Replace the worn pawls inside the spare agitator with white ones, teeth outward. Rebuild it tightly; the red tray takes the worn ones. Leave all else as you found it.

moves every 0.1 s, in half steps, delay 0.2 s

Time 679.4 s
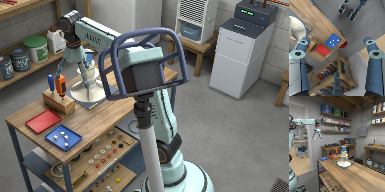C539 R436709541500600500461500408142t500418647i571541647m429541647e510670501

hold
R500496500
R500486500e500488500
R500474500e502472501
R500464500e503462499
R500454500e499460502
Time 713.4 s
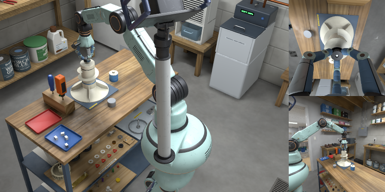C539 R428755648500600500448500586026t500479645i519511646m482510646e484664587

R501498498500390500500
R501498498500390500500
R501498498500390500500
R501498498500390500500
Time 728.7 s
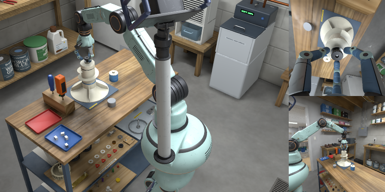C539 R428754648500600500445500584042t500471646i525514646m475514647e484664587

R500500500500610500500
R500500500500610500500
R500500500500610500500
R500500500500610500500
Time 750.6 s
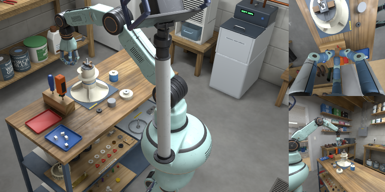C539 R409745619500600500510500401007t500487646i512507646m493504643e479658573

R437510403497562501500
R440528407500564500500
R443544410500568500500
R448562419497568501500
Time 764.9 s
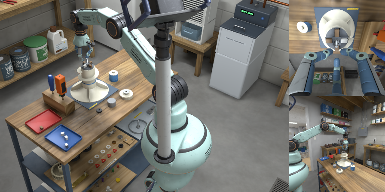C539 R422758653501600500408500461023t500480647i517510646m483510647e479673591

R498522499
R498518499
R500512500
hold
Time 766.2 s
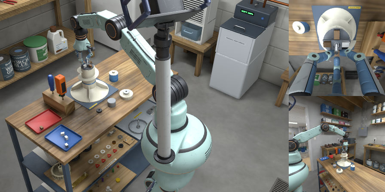C539 R421764653501600500408500461013t500486646i513508647m488507646e478676592

Rt500507496i491495495m507496495
R500496500t500504498i495497498m503498498
R500484500t500505498i494495497m502499499
R498468499t500506498i492493496m504498499
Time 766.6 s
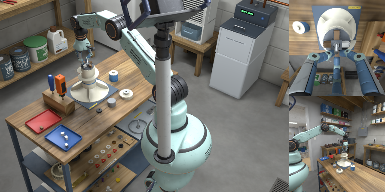C539 R421764653501600500408500461008t500487646i512508646m492505644e478676592

R498446495t500505498i494494497m503499499
R491430485t500506497i494493496m504498498
R468440453500494500500t500507497i493492496
R445460422500488500500i492492495m504498497
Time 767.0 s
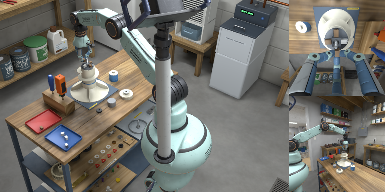C539 R421757653500600500408500461007t500487646i511508646m492504644e479673591

R432474405500480500500
R431482403500472500500m504498498
R431484403500468500500
R432488405498468499500
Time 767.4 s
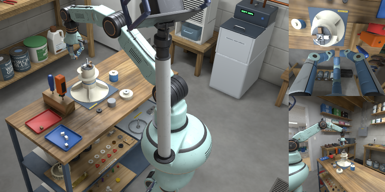C539 R411747638500600500412500453007t500487646i511508646m493504644e476667582

R429496402497468501500
R429506402499466502500
R434522406500464500500
R437540409500462500500i493491495
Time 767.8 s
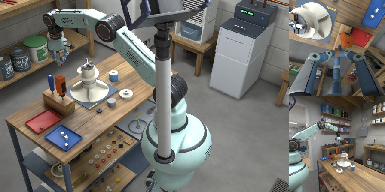C539 R395744616500600500426500433007t500487646i511508646m493504644e469667572

R439560419499462502500
R447576427497464501500
R453590436500466500500t500508496i491490494m505498497
R458600445500466500500t500507496i493491495m504499498
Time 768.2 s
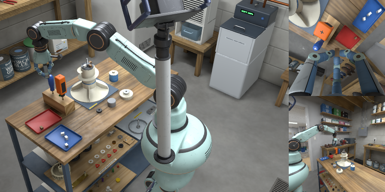C539 R381753596500600500448501415007t500487646i511507646m493504644e461674564

R462602451499468502500t500508496i491490494m505498498
R465604454499472502500t500509495i490490493m506497497
R472600459499480502500t500510495i489489492m507496496
R476594466499486502500
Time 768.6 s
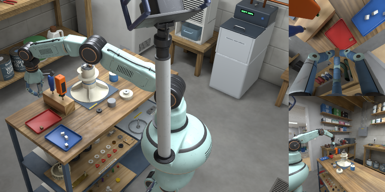C539 R372774583501600500471500404007t500487646i512507646m493504644e452689559

R484582478
R490568489
R493554495t500507497i493491495m502499499
R497542497
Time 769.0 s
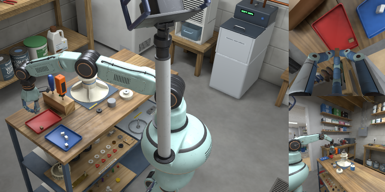C539 R367795576501600500483500402006t500487646i511507646m493504644e447705556

R500524500
hold
hold
hold
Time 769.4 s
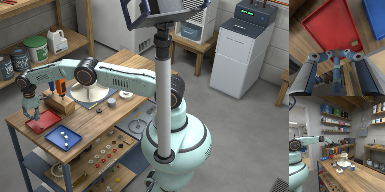C539 R366804575501600500482500402007t500487646i511507646m493504644e446713556

hold
R502514496
R504530495
R505534498
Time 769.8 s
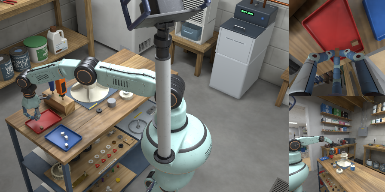C539 R366804575500600500482500402007t500487646i511507646m493504644e446712556

R502528501t500506497i495493496m502499499
R500514500t500502499i498498499m501500500
R500504500t500499500i501500500m499501500
Rt500497500i503501500m497502500
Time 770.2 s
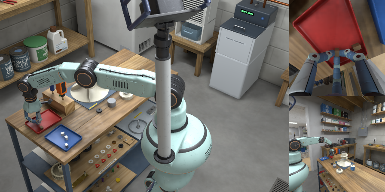C539 R367811574500600500482500402007t500487646i512507646m493504644e445716556

Rt500495500i504502500m495503500
Rt500494500i505503500m493504501
Rt500496500i503502500m494504502
Rm495503502
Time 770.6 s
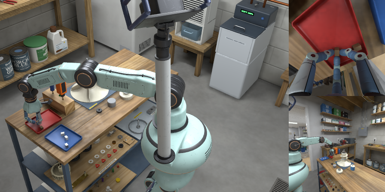C539 R367811574500600500482500402015t500483646i515509646m489506644e445716556

hold
hold
R500484500
R503466499m499500500
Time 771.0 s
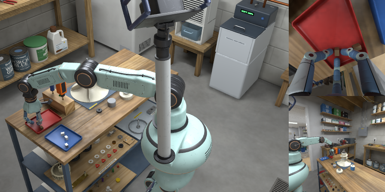C539 R367811574500600500482500402023t500480646i517510646m484510646e445716556

R517448490
R535440480
R563442464
R589458451
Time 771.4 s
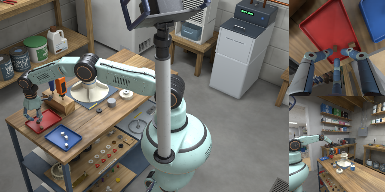C539 R369802573500600500482500402024t500480646i517510646m483510646e446707556

R600482445
R601508443501500498500
R592528448
R578538455
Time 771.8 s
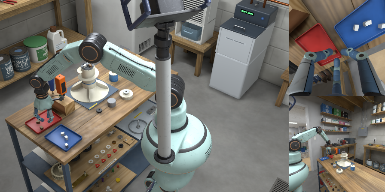C539 R388796562499600500482500402024t500480646i517510646m483510646e454679551

R551538472
R525532487
R511520494
hold
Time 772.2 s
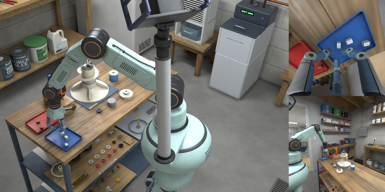C539 R403803554500600500482500402024t500480646i517510646m483510646e457672547

hold
hold
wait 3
R497512501
R497522503
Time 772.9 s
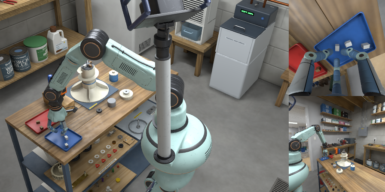C539 R403805554500600500482500402024t500480646i517510646m483510646e457673547

R496518509
R493508517
R492500518
R495496517
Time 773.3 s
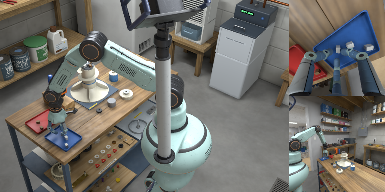C539 R403808555500600500482500402024t500480646i517510646m483510646e455675548

R500492504
R506490492
R504492491
R502496496
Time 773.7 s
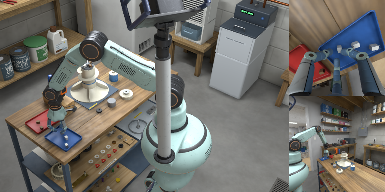C539 R402807558500600500482500402024t500480646i517510646m483510646e455676549

hold
hold
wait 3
R501506498500486500500
R500512496500474500500
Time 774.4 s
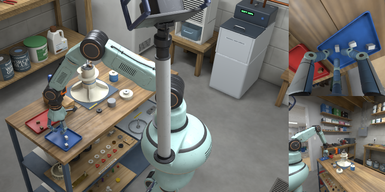C539 R402806556500600500482500402024t500480646i517510646m483510646e456675549

R500518496500482500500
R501520498500494500500
hold
R500504500
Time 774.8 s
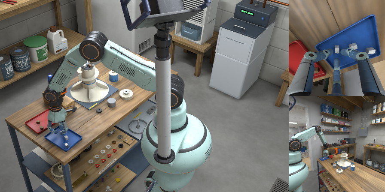C539 R402808556500600500494500400024t500480646i517510646m483510646e455676548

Rt500505500i496498500m504498500
hold
Rt500505500i496498500m504498500
Rt500501499i498499499m502499499
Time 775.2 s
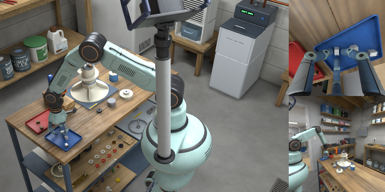C539 R403810556500600500495500400022t500481646i517510646m483509646e454677549

Rt500505498i494496497m506496497
Rt500502499i497498499m503499499
Rt500506498i493496497m506496497
Rt500509496i489493494m509495495
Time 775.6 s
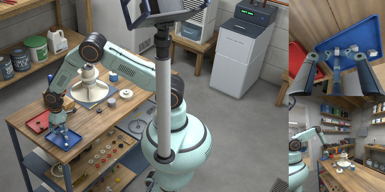C539 R403810556500600500495500400013t500485646i513508646m488507645e454677549

Rt500510495i489492493m509494494
Rt500509496i490491494m507496496
Rt500506498i494493496m503499499
hold
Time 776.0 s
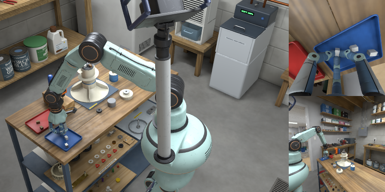C539 R403810556500600500495500400006t500487645i510508645m493504643e454677549

Ri495492496
R500498500t500505497i496493497m502499499
R500486500t500504498i497494498
R500470500i497494498m501500500
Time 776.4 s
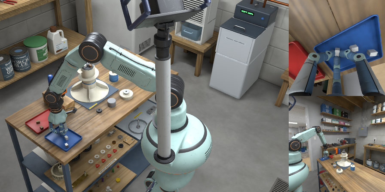C539 R402810556500600500495500400007t500487646i510508645m493504644e454677549

R503448503
R508428508t500506497i495493496m502499499
R522420529500504500500i494493496m503498498
R538420553500510500500t500507497i493492495m504498498
